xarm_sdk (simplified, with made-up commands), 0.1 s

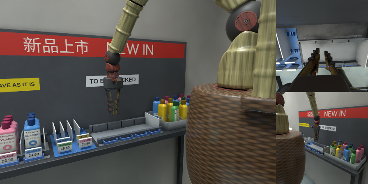R 628 -26 115, 0 -1 -100, -42 -91 1, 18. Base. Camera -35 662 368, 58 -80 -16, -81 -59 0
arm.set_servo_cartesian([627.8, -25.8, 114.8, 179.5, 0.0, -24.6])
arm.set_gripper_position(116)
base.move(0.0, 0.0, 0.0)

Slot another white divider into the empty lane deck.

arm.set_servo_cartesian([660.0, 21.6, 114.1, 180.1, 0.0, -24.6])
base.move(-0.1, -0.2, 0.0)
